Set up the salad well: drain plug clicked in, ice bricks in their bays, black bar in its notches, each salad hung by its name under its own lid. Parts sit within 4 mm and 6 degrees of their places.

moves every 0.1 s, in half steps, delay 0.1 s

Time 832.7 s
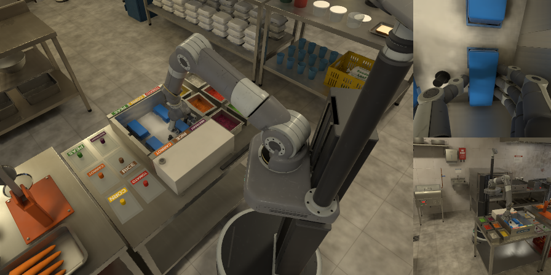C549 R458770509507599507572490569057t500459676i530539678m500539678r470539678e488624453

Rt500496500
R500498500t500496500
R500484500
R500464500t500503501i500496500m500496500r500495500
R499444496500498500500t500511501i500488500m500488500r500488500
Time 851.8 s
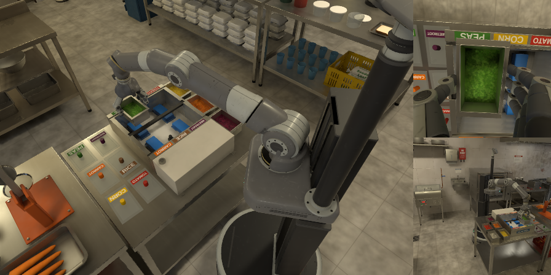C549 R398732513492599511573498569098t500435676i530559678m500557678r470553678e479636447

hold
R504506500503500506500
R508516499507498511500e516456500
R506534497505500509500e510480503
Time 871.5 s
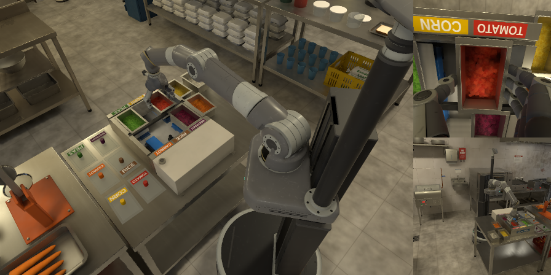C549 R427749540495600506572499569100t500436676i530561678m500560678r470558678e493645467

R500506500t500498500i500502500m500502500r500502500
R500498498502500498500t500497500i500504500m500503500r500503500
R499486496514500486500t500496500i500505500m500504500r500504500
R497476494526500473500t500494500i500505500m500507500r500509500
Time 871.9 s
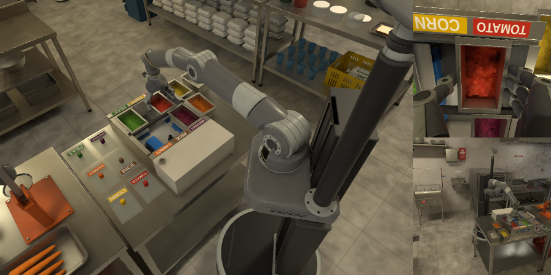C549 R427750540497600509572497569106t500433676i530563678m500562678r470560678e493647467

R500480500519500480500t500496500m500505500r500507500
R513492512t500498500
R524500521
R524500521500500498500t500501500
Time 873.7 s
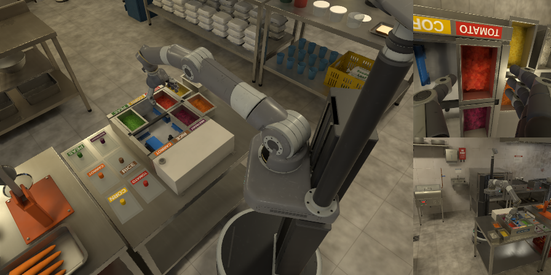C549 R432741545508598519571481568113t500431676i530567678m500567678r470568678e490641462

R579468516494504503500e552432521
R604476521489506505500t500499500
R616486523487508504500
R618500523487508504500
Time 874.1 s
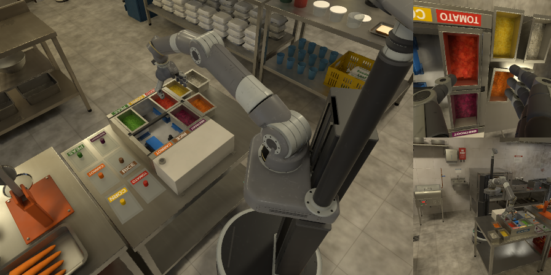C549 R448734548506599515573485567112t500431676i530567678m500567678r470567678e500627466

R618514521485508504500
R611532518487508504500
R597550512489506505500
R568564504492504503500
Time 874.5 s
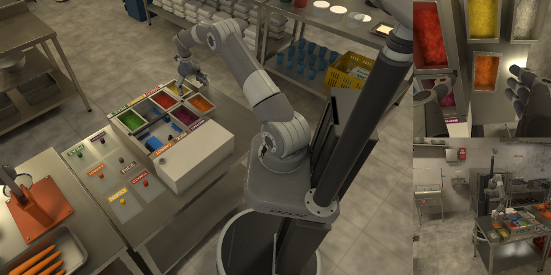C549 R474737552503600505577494563113t500430676i530567678m500567678r470567678e514621473

R539566497496504501500
R515552494498502502500
R503534494e505518511
R498518498e503510506
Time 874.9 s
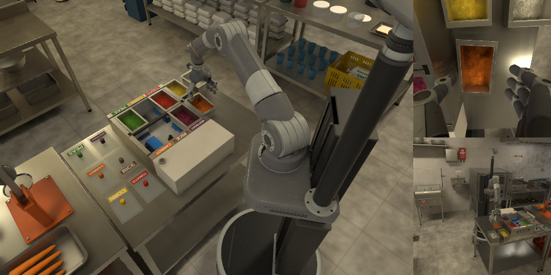C549 R484750552501600501579499561113t500430676i530567678m500567678r470567678e519626477

R498510498
R498504498
hold
hold
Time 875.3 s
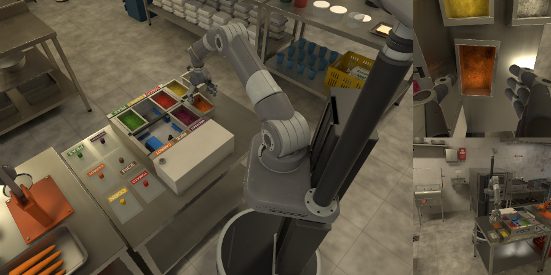C549 R483753552501600501579499561113t500430676i530567678m500567678r470567678e519628478

hold
R496514498
R495528493
R495532493
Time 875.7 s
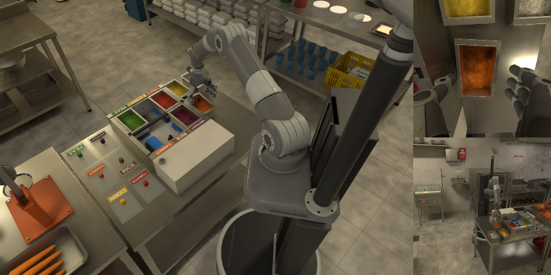C549 R483755551501600501579499561113t500430676i530567678m500567678r470567678e519628478

R498526498
R509514505
R515506512
R509508507t500501500
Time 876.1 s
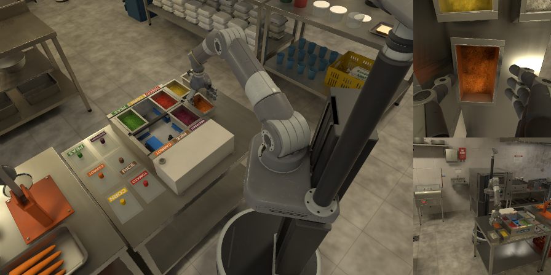C549 R484759552501600501579499561114t500429676i530567678m500567678r470567678e519632479

R500516498t500502500
R495520495t500503500
R495522495t500503500i500496500m500495500r500496500
Rt500501500i500495500m500494500
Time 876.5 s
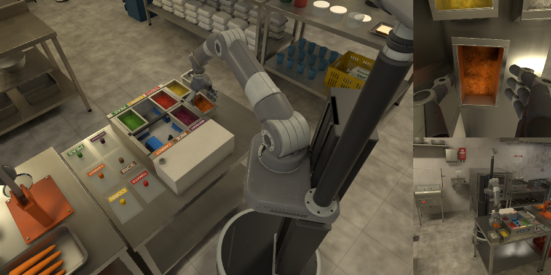C549 R483763551501600500579499561114t500430676i530567678m500567678r470567678e519634480

Rm500494500r500495500
Ri500495500m500494500r500495500
Ri500495500m500494500r500495500
Ri500495500m500494500r500495500
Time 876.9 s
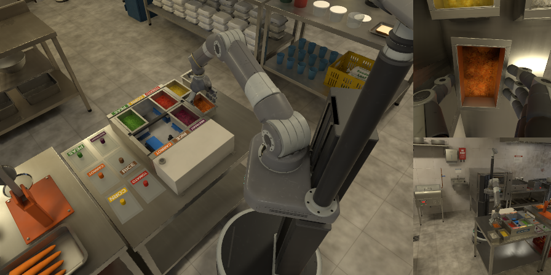C549 R483763551501600501579499561105t500430676i530560678m500558678r470560678e518635480

Ri500495500m500494500r500495500
Ri500495500m500499500r500495500
Ri500495500r500495500
Ri500499500r500495500
Rt500511501i500498500m500496501r500498500
Rt500517501i500496500m500494500r500496500
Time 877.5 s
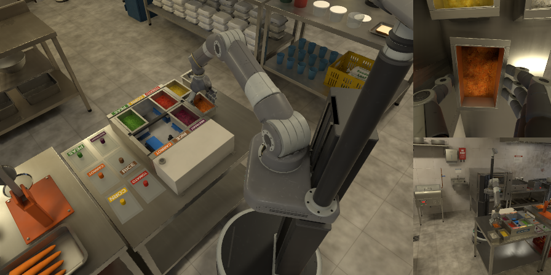C549 R483763551501600501579499561104t500429675i530555678m500556678r470555678e518635480

R500498500t500521501i500493500m500491500r500494500
R504482502i500492500r500492500
R507462507
R515430512m500491500
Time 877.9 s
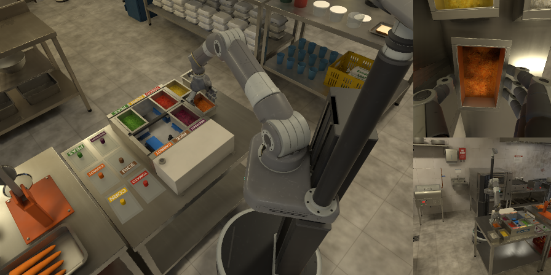C549 R484761552501600501579499561100t500433676i530556678m500556678r470556678e518634480

R521404513500498498500t500517500
R506392497
R484396470500498500500e508424467
R456414436500496500500
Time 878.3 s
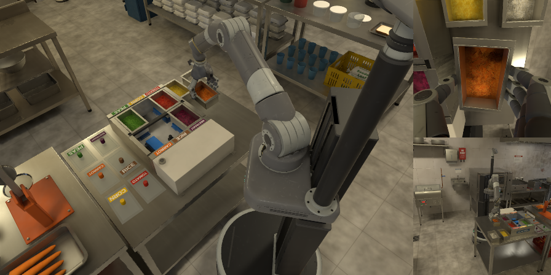C549 R485741552501600501578498562095t500436676i530554678m500555678r470555678e521622476

R436432413498496500500
R420454399498496500500
R416472397498496498500
R414484395498496498500
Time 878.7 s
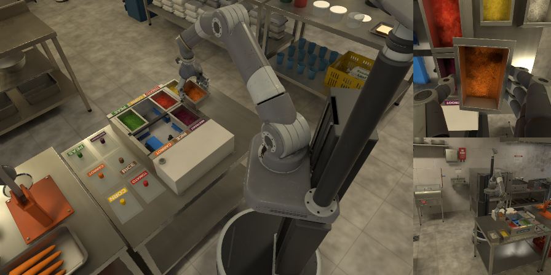C549 R471729533501600502576498565095t500436676i530554678m500554678r470555678e517606465

R414490397500496500500e464476453
R414498397498496500500e465484457
R414502397498496500500e459490459
R414506397498496500500e457496458
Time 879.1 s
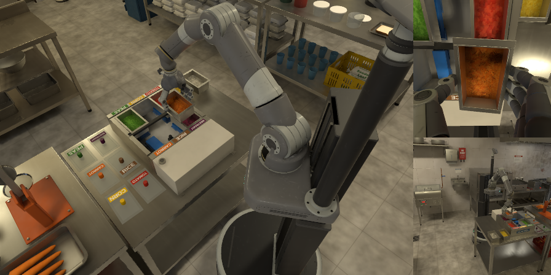C549 R452728510501600501575498567095t500436676i530554678m500555678r470555678e509600454

R416508399500496500500e457500458
R423510408
R434510419500498502500
R451508441
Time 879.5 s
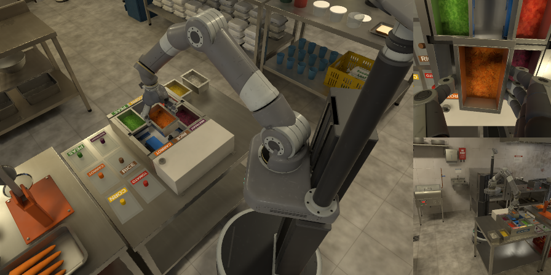C549 R434730489502600501573498568095t500436676i530554678m500554678r470555678e499600445

R468504464
R484500482
R493498491
R497498496
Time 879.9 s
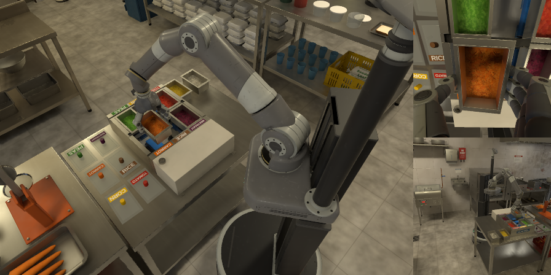C549 R428732482501600501573498569095t500436676i530554678m500554678r470555678e494602440

hold
hold
hold
hold
R502504500493500505500
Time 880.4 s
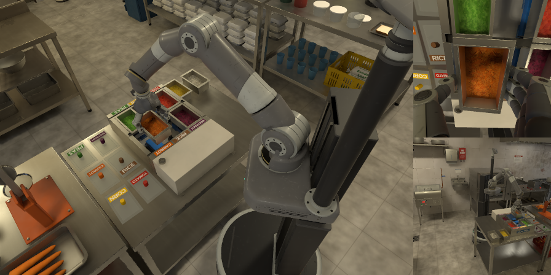C549 R428732481501600501573499569095t500436676i530554678m500554678r470555678e494602440

R504516499489500511500
R506538501491500507500
R502554500
R500564498
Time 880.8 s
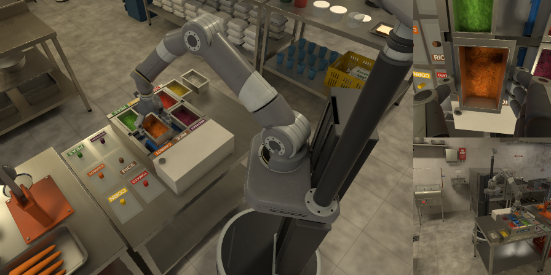C549 R428738481496600495572506569095t500436676i530554678m500555678r470555678e496604445

R500562500t500510500i500494500m500494500r500494500
R502546500t500503500i500498500m500498500r500498500
R502526500t500499500i500501500m500501500r500501500
R500508500t500498500i500502500m500502500r500502500
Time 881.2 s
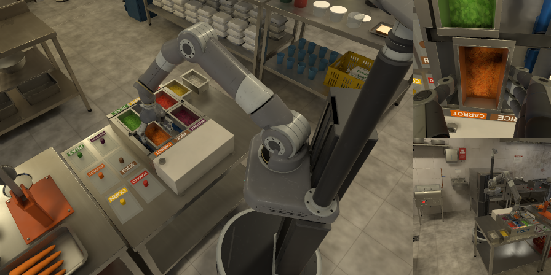C549 R428750481497600495573506569097t500435676i530554678m500555678r470555678e491612448

R502498500500500502500t500497500i500504500m500504500r500504500
R504484502493500507500t500496500i500505500m500504500r500505500e527490524
R502472500488500513500t500492500i500512500m500512500r500511500e544484534
R495478495491500511500t500496500i500511500m500511500
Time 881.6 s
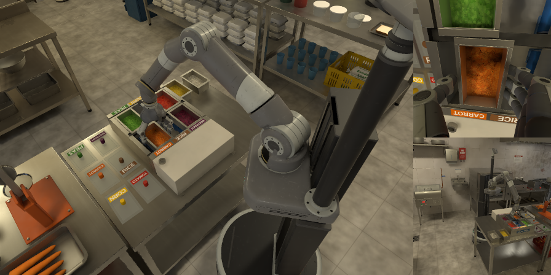C549 R428749481493599492572511568105t500431676i530559678m500559678r470560678e493612450

R486492486t500499500i500507500m500509500
R478500479t500502500m500503500
R478502479m500499500
R482500482i500499500
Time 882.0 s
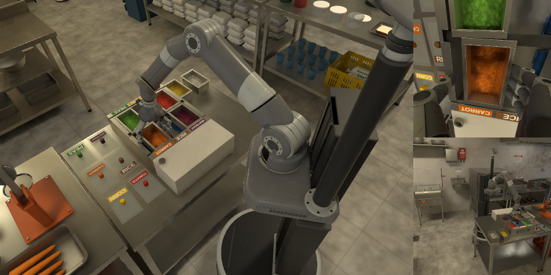C549 R424747478490599489572515568116t500430676i530569678m500569678r470568678e495611451

R484500484r500499500
R487500488i500498500
R495500493
hold
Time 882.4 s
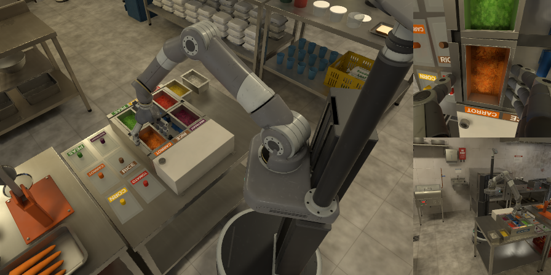C549 R422747475490599489572515568115t500430676i530568678m500568678r470568678e494611450

hold
hold
R502480502
R506462503500502498500t500499500i500500499m500501500r500501500
R515452496502518496500i500501500
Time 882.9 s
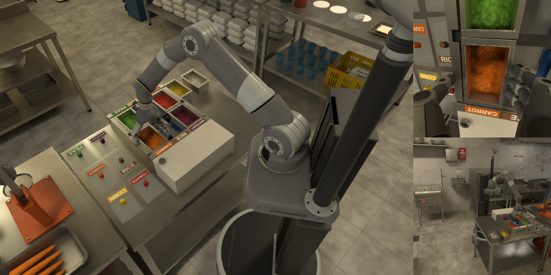C549 R422745475489599489572515568115t500430676i530568678m500568678r470568678e494610449

R524454487505538493500
R533468476507562489500
R542484467508576485500
R549494466506568485500e488470436
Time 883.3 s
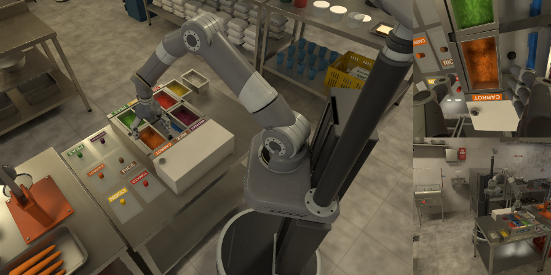C549 R428736472493600496592508539116t500430676i530569678m500569678r470568678e494598435

R551500466504552486500e494476453
R546504471503528492500e502480468
R535506476
R520504486500500498500
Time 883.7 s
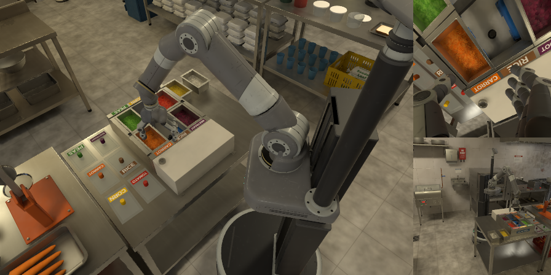C549 R438736466499600500600501507116t500430676i530569678m500569678r470568678e494594429

hold
hold
hold
hold
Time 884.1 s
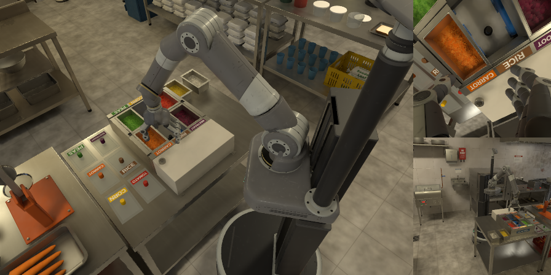C549 R440736464500600500600500507116t500430676i530569678m500569678r470568678e495593428

B498500505
B494500513
B490500522
R501498496 B485500530
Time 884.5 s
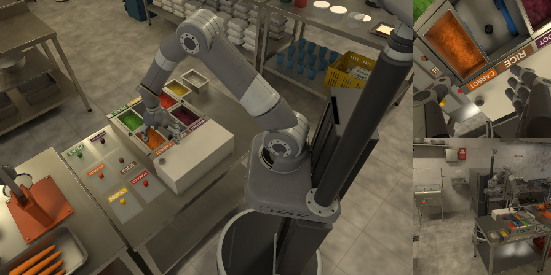C549 R440737462500600500600500509116t500430676i530569678m500569678r470568678e495593426

B481499538
B478499546
B475499553
R500500500 B471498559
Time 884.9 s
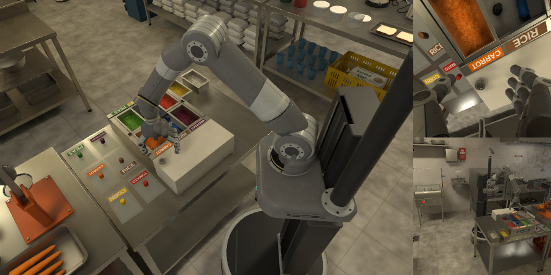C549 R441736442500600500597500522116t500430676i530569678m500569678r470568678e501593412

B469498566
R501498496 B467498569
B464498573
B462497578
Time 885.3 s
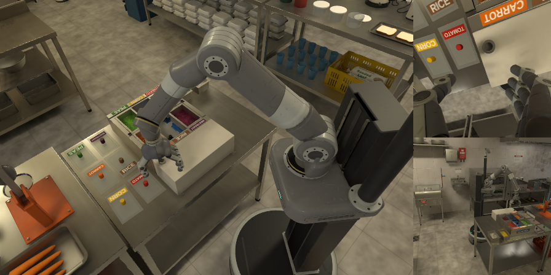C549 R446736416500600500592500539116t500430676i530569678m500569678r470568678e509593400

B462497580
B462497579
B462497579
B462497579
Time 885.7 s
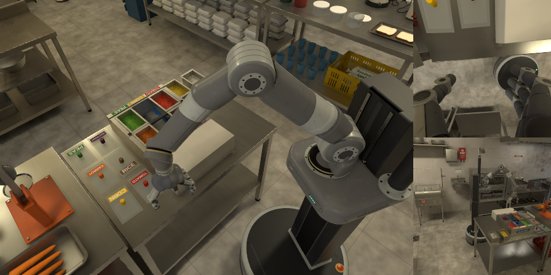C549 R461736383500600500580500560116t500430676i530569678m500569678r470568678e526593383

B463497576
B465497573
B467497569
B469498564
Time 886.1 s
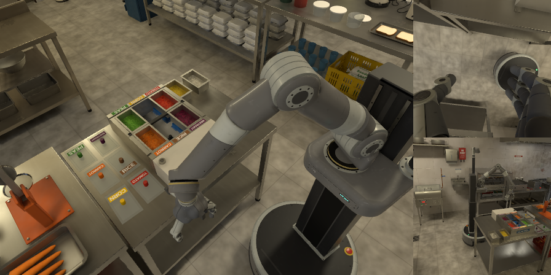C549 R482736356500600500563500578116t500430676i530569678m500569678r470568678e546593371

B471498559
R499500503 B474498553
B478498546
B482499538
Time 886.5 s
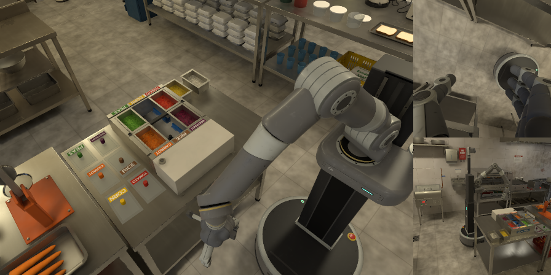C549 R504736338500600500547500588116t500430676i530569678m500569678r470568678e563593365

R498500501 B485499530
B489499523
R498500501 B494499514
R496502501 B498499506
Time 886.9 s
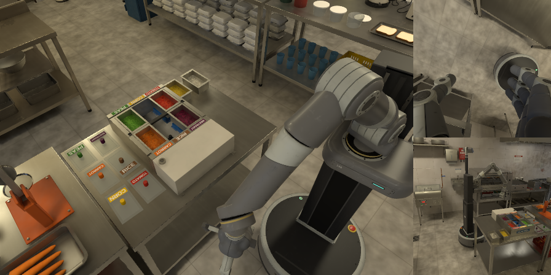C549 R515736332500600500539500592116t500430676i530569678m500569678r470568678e572593364

B498499504
B494499506
B490499508
B486499508
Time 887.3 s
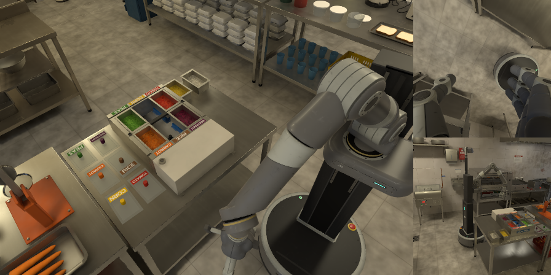C549 R517737331500600500537500593116t500430676i530569678m500569678r470568678e574593364

B483499509
B479499511
B475499513
B470499515
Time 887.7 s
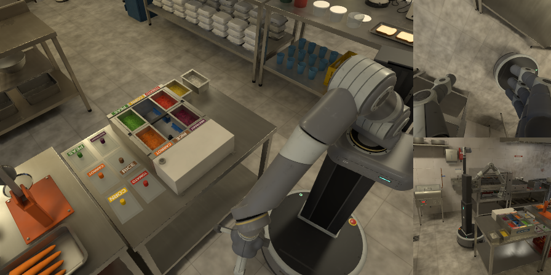C549 R525737332500600500533500594116t500430676i530569678m500569678r470568678e581593368

B467499516
B464499518
B461499520
R502498500 B457499523
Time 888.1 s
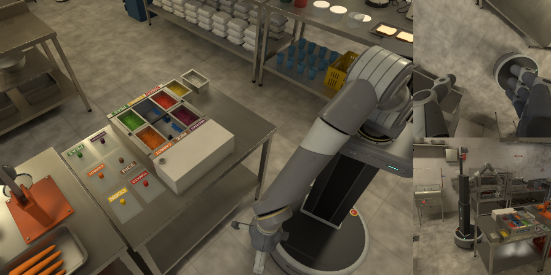C549 R540737336500600500527500596116t500430676i530569678m500569678r470568678e592593375

B454499526
B451499528
B448499530
B445499532
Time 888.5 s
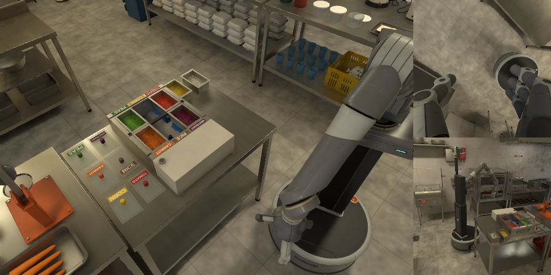C549 R559736344500600500518500598116t500430676i530569678m500569678r470568678e608593388

B443499535
B440499538
B438498540
B436498542
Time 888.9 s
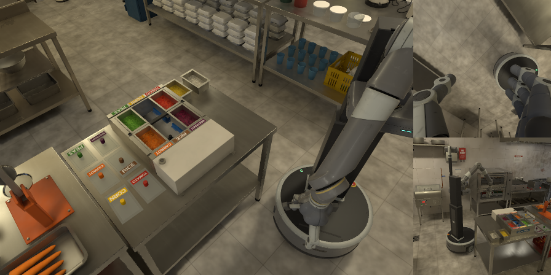C549 R582736356500600500507500600116t500430676i530569678m500569678r470568678e626593406

R502500500 B434498543
B432498544
B430498546
B429497548
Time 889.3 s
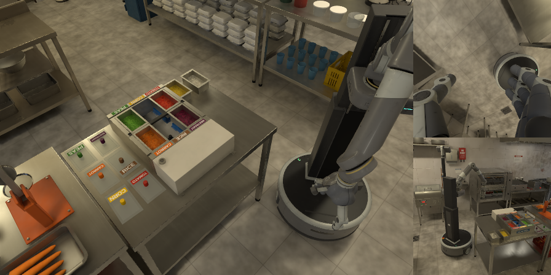C549 R607737374500600500493500600116t500430676i530569678m500569678r470568678e644593428

B428497549
B427497548
B427497548
B426497549
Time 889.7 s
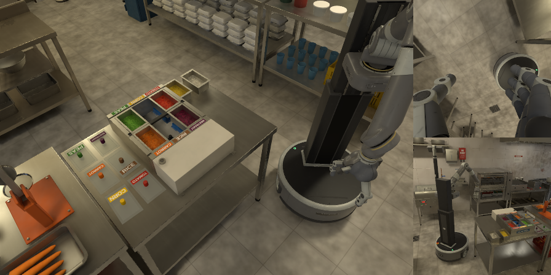C549 R632737396500600500479500598116t500430676i530569678m500569678r470568678e660593455

B425497549
B426496550
B426496550
B426496548
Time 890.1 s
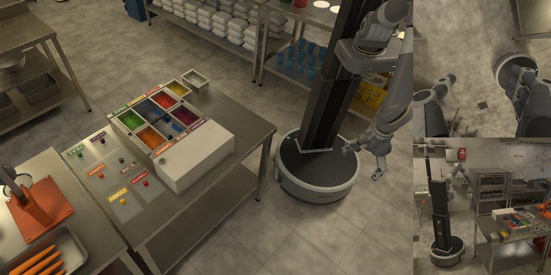C549 R657736426500600500462500592116t500430676i530569678m500569678r470568678e675593493

B426496547
B427497546
B428497546
B429496547
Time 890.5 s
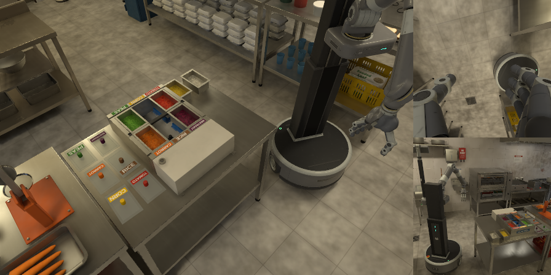C549 R671736452500600500450500587116t500430676i530569678m500569678r470568678e680593517

B430496546
B432497543
B434497541
B436497541
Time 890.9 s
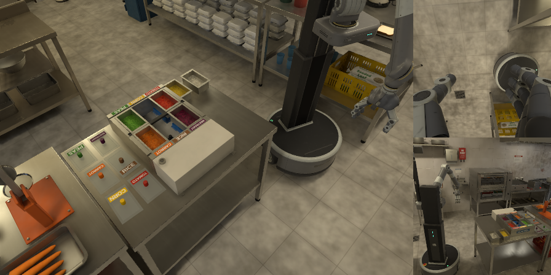C549 R683736482500600500438500579116t500430676i530569678m500569678r470568678e682593547

B438497539
B440497537
B443498535
B445498533
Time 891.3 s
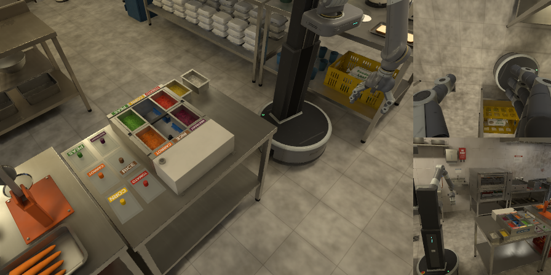C549 R690736510500600500428500570116t500430676i530569678m500569678r470568678e681593575

B448498532
R500500500 B451498530
B454499527
B457499525
